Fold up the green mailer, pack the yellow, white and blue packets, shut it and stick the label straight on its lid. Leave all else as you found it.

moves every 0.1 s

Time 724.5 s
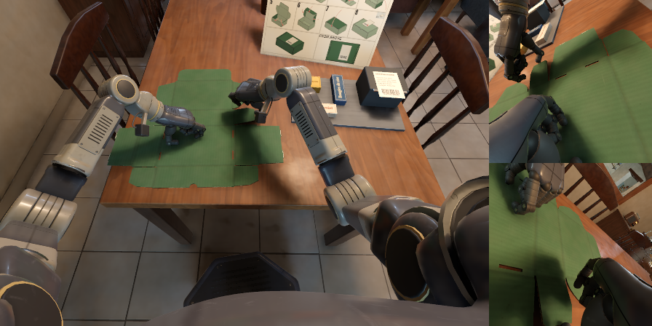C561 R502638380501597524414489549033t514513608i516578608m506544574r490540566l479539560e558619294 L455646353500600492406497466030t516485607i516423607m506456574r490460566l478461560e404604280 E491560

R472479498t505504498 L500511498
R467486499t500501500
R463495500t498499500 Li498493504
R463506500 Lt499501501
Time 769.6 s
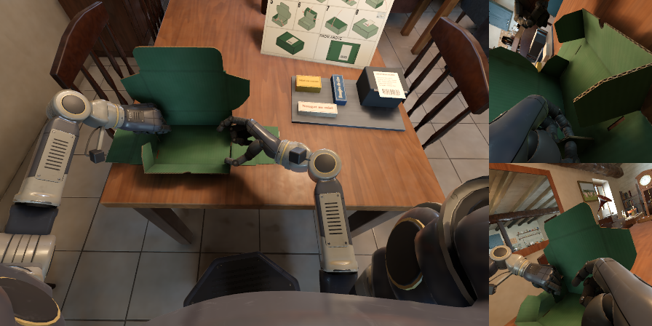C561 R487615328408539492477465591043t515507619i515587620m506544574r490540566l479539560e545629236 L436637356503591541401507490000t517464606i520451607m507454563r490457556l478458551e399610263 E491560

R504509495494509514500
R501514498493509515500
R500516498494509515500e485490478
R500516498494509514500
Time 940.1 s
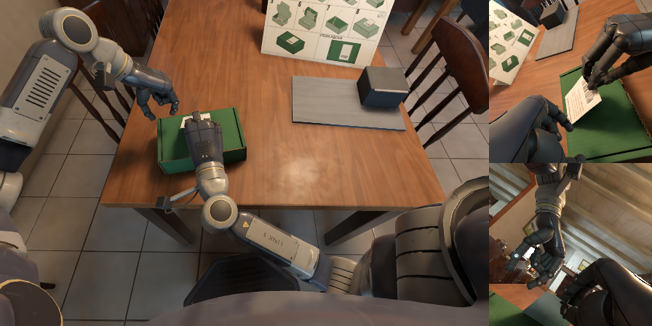C561 R470611339481550584489414549000t515541624i523552625m506552625r490543556l478542551e552631251 L447611350490599489411486456021t515478625i515428625m506456574r490460566l479461560e394583284 E491560

R503512491
R503512492
R502512493
R502512494
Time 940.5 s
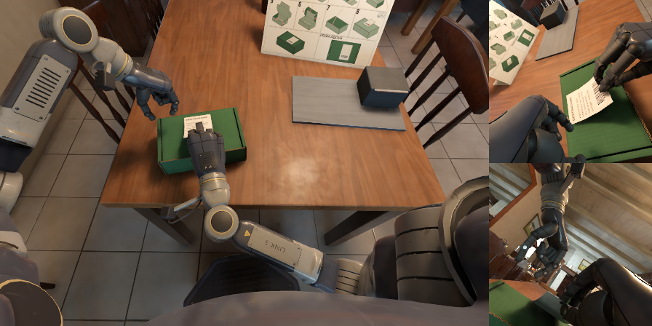C561 R471616335481550584489414549000t515540624i523551625m505551625r490543556l478542551e556631250 L447611350490599489411486456021t515478625i515428625m506456574r490460566l479461560e394583284 E491560

R502513495
R502513495
R501508497
hold
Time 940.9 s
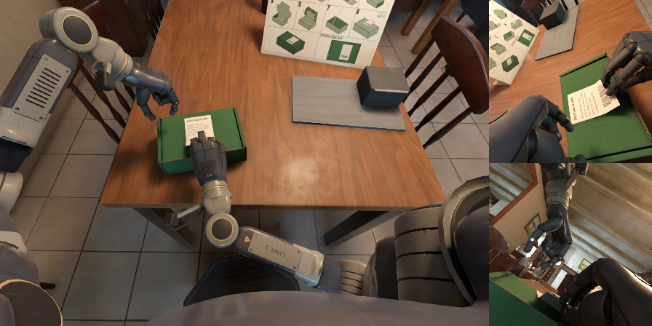C561 R471622334481550584488414549000t515540624i523551625m505551625r490543556l478542551e558631250 L447611350490599489411486456021t515478625i515428625m506456574r490460566l479461560e394583284 E491560

R501499499
hold
hold
hold
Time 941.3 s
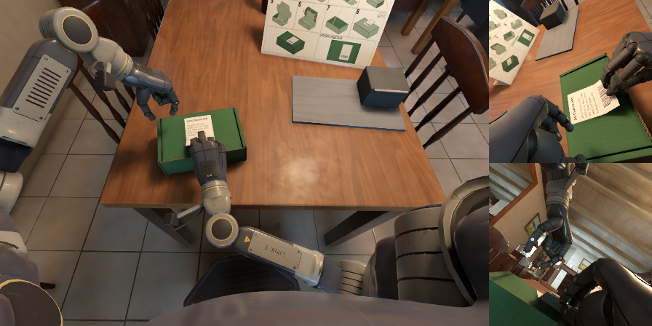C561 R471622334481550584488414549000t515540624i523551625m505551625r490543556l478542551e558631250 L447611350490599489411486456021t515478625i515428625m506456574r490460566l479461560e394583284 E491560

R501499498
hold
R502499498
hold
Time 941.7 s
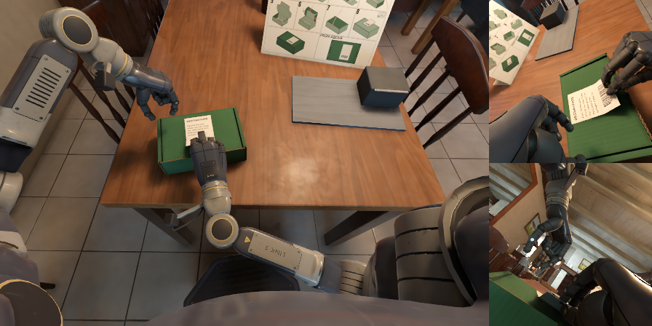C561 R472621334481550584488414549000t515540624i523551625m505551625r490543556l478542551e558631250 L447611350490599489411486456021t515478625i515428625m506456574r490460566l479461560e394583284 E491560

R501499499
hold
L506501500
L516504501
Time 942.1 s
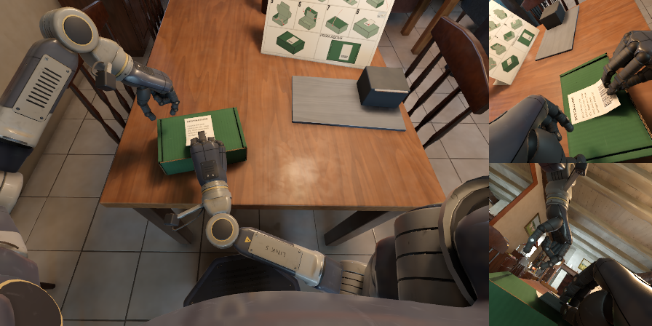C561 R472621334481550584488414549000t515540624i523551625m505551625r490543556l478542551e558631250 L448612351490599489411486456021t515478625i515428625m506456574r490460566l479461560e394583284 E491560

L523507503
L525509503
Rt499512496i499495498m500495497 L523511503
L520514503e509504506
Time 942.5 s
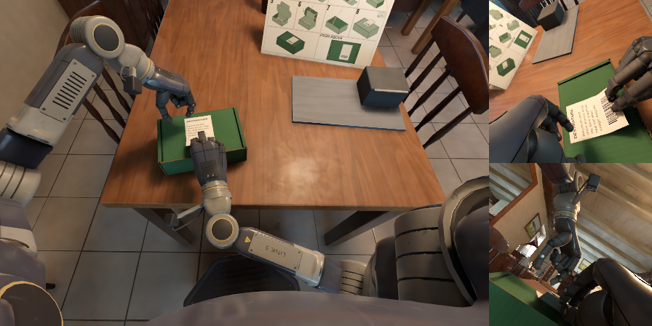C561 R472621334481550584488414549000t515540624i523551625m505551625r490543556l478542551e558631250 L457615352490599489411486456021t515478625i515428625m506456574r490460566l479461560e399585288 E491560

L515515502e506504503
L508513500
L503511499
L502509499
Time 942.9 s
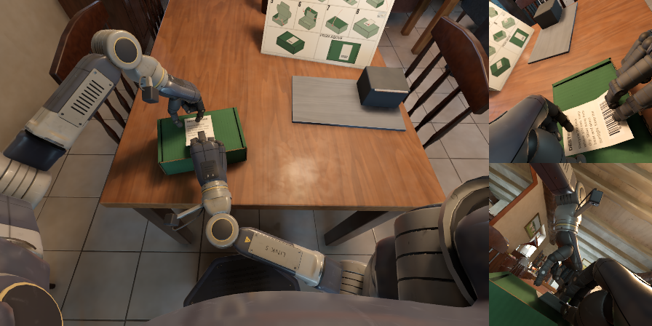C561 R472621334481550584488414549000t515540624i523552625m505551625r490543556l478542551e558631250 L462622353490599489411486456021t515478625i515428625m506456574r490460566l479461560e401587289 E491560

L501508500
L500510499
L499510498i500497501
hold
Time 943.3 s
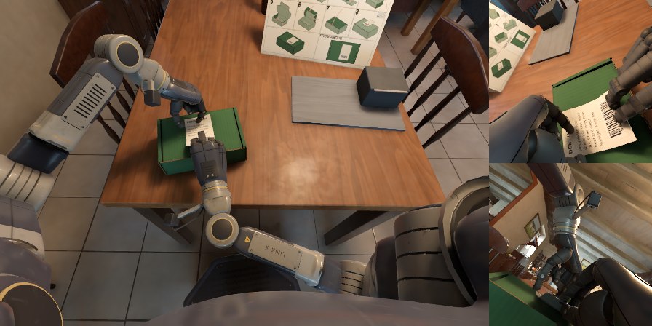C561 R471621334481550584488414549000t515540624i523552625m505551625r490543556l478542551e558631250 L463623354492599490411488456019t515478625i515432624m506456574r490460566l479461560e401589289 E491560

Li499494502
L498509498499500502500
Li499493502
Li499492502
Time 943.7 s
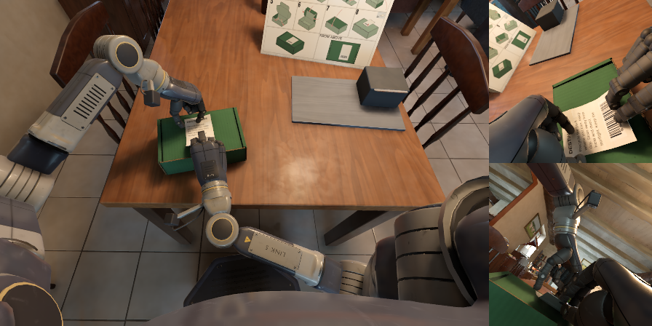C561 R471621334481550584488414549000t515540624i523552625m505551625r490543556l478542551e558631251 L463623354492599491411489456019t515478625i515432625m506456574r490460566l479461560e401589289 E491560

Li499491502
Rt500506498i499497499m500497498 Li499490502
R501499499t501500500i500499500m500499500 Li499489502
Rt500498500i500502500m500502500 Li499489501
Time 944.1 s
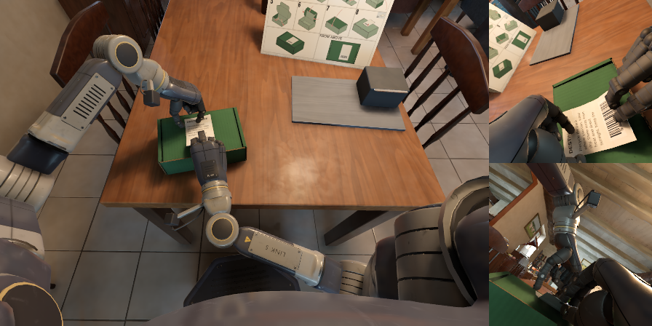C561 R472621334481550584489414549000t515540624i523552625m505552625r490543556l478542551e558631251 L462623354492599491411489456019t515478625i516432625m506456574r490460566l479461560e401589289 E491560

R501499499t500497500i500503500m500503500 Li499488501
R501499499t500497500i500505500m500504500 Li499488501
R501498499t499492500i500509500m500509500r500499502l500499501 Li498487502
R501498499t499488500i500511500m500511500r500500504l500500503
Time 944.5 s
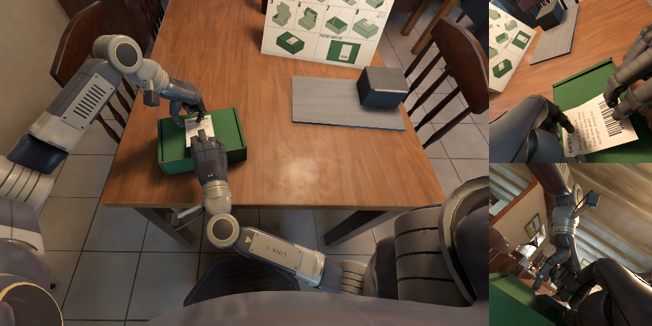C561 R472621334481550584488414549007t515535624i523557625m505557625r490543556l478542551e558631250 L462623354492599491411489456020t515478625i516431625m506456574r490460566l479461560e401589289 E491560

R501498499t499488499r500499504l500499504 Li498486502
R501498498t499490499r500497504
R501498498m501502500r500497504l501497504 Li498485501
Rr500499505l501498503
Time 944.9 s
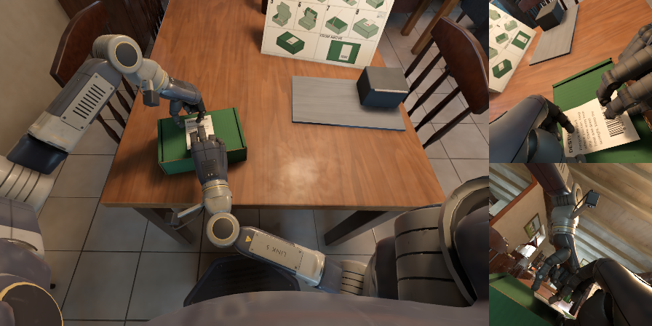C561 R472620334481550584489414549026t516525623i523566625m506565625r490540562l478540556e558631250 L462623354492599490411489456020t515478625i516431625m506456574r490460566l479461560e401589288 E491560

Rl501499503 Li497484501
Rt499498501m500500501r500500502
Rr500500501l500500501 Li497484502
Rt499500501l500500501 Li497483502
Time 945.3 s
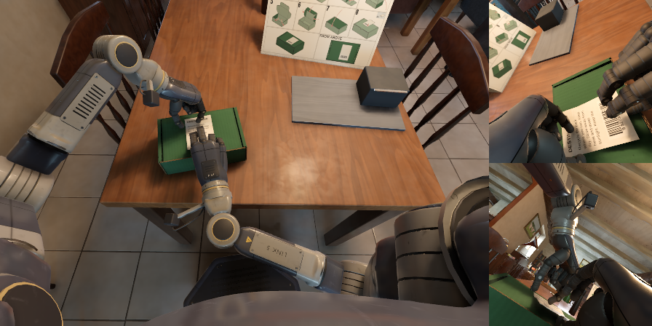C561 R472620334481550584488414549028t515523624i523566625m506566625r490540566l479539559e558631251 L462623354492599491411489456020t515478625i515430625m506456574r490460566l479461560e401589289 E491560

Rt499501501
hold
R500501502t500502500 Li498482500
hold
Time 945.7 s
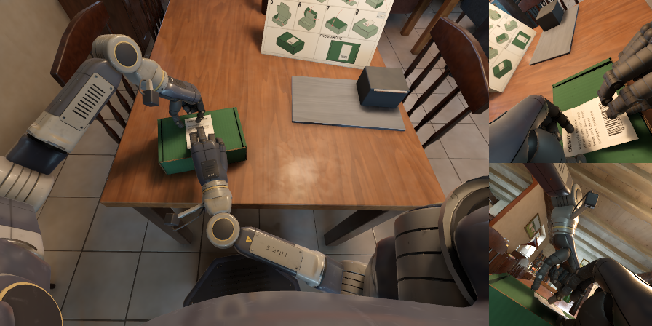C561 R472620334481550584488414549026t514525625i523566625m506566626r490540566l479539560e558631251 L462623354492599491411489456020t515478625i515430626m506456574r490460566l479461560e401589289 E491560

Rt501502500 Li498482500
R501500501t501503500
Li498482501
Li498481501
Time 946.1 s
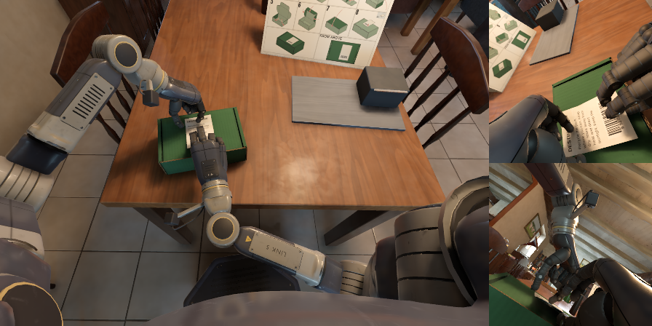C561 R472620334481550584488414549023t515528624i523566625m506566626r490540566l479539560e558631251 L462623354492599491411489456021t515478625i515429625m506456574r490460566l479461560e401589289 E491560

R501500499
R502500497
R502500495
R502500495
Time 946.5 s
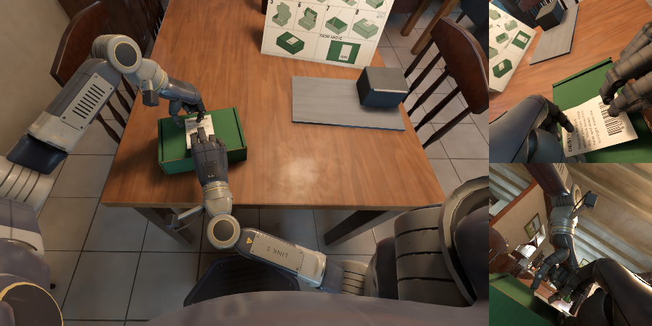C561 R472620333481550584488414549023t515528624i523566625m506566626r490540566l479539560e559631251 L462623354492599491411489456021t515478625i515429625m506456574r490460566l479461560e401589289 E491560

R502500496 Li497480501
R502500496
hold
hold
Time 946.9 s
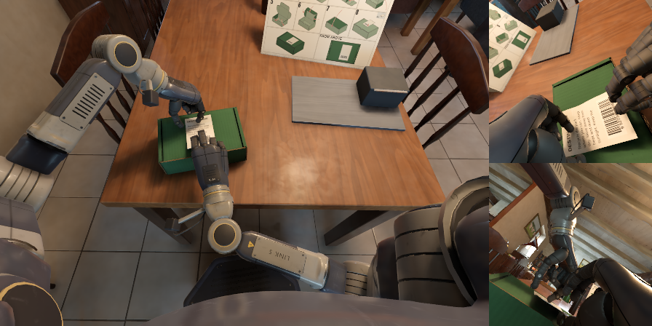C561 R473620331481550584488414549023t515528624i523566625m506566626r490540566l479539560e560631251 L462623354492599491411489456021t515478625i515429626m506456574r490460566l479461560e401589289 E491560

hold
R504500490t500501500i500499500m500499500 Li498480500
R508500480
R515502485
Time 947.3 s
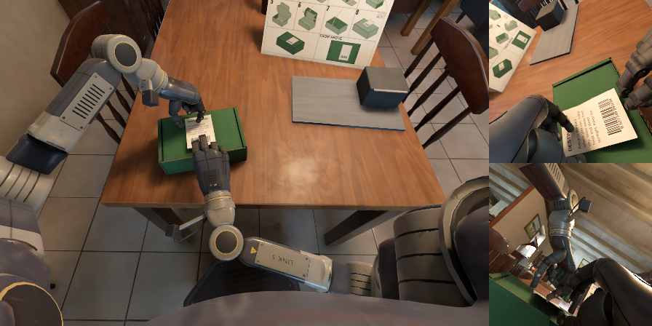C561 R474620326481550584488414549022t515529624i523565625m506565626r490540566l479539560e563630250 L462623354492599491411489456021t515478625i515429625m506456574r490460566l479461560e401589289 E491560

R520504495
R524506501500501500500
R525507504e522493498 Li497480500
R524507505500501500500 Li497479500
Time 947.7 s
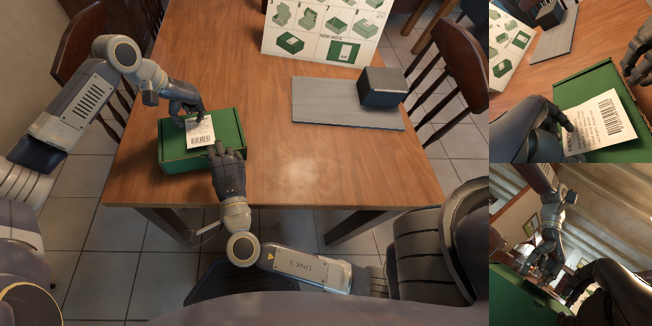C561 R484623326482550585489414549021t515529624i523565625m506565626r490540566l479539560e572628249 L462623354492599491411489456021t515478625i515428625m506456574r490460566l479461560e401589289 E491560

R520508505500501500500
R512510507
R503511509
R499513509
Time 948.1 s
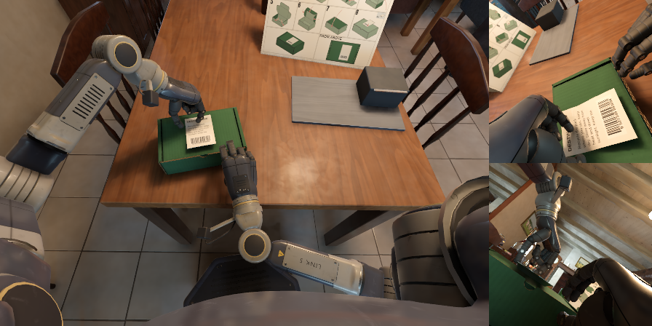C561 R489626328482550585489413549021t515529624i523565625m506565626r490540566l479539560e576626248 L462623354492599491411489456021t515478625i515428625m506456574r490460566l479461560e400589289 E491560

R499513507
R500508504 L501508500
L501507499i498481500
L502506499
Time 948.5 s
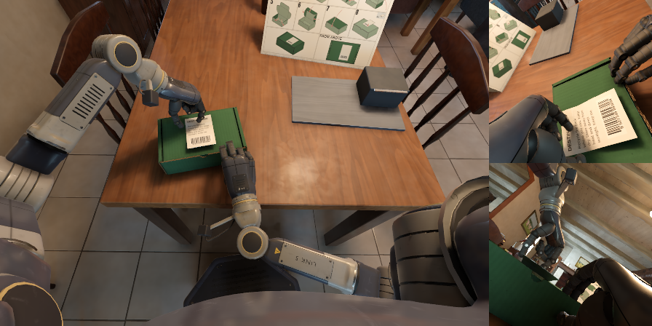C561 R489630330482550585489413549022t515529624i524566625m506566626r490540566l479539560e575627247 L462623354492599490411488456022t515478625i515426625m506456574r490460566l479461560e401589289 E491560

Rm500499499 L502504499
L503505496i498483501
Ri500498500m500498499 L503505493i499487501
L503506490i500491500
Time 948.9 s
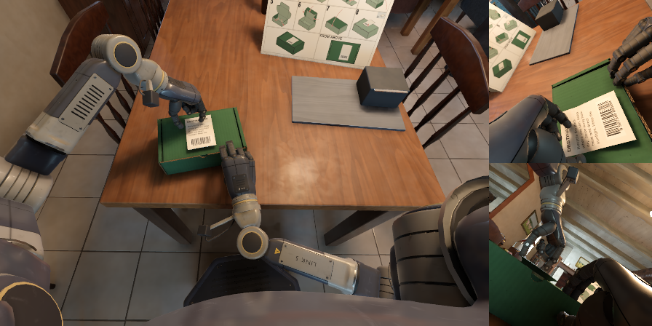C561 R489630330482550585489413549022t515529624i524565625m506566625r490540566l479539560e575627247 L462622352492599491411488456026t515478625i513418627m506456574r490460566l479461560e400589288 E491560

Rm500498500 L503507490i501495500
L504507489i502499500
L503506489i502503500
L502506492i503506500
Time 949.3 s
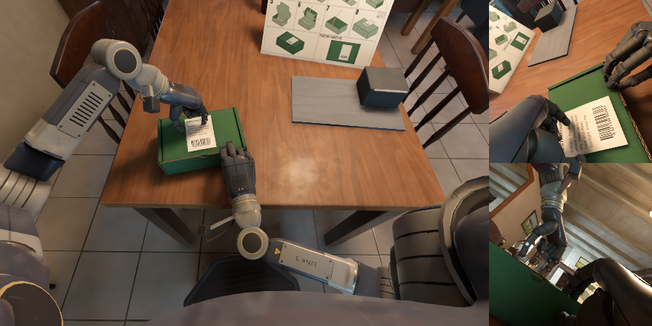C561 R489630330482550585489413549021t515529624i524565626m506565625r490540566l479539560e575627247 L463622349492599491411489455028t515478625i512414626m506456574r490460566l479461560e399591286 E491560

Rm500498500 Li503509500
L500506496i503511500
Li503513500
Li503514499
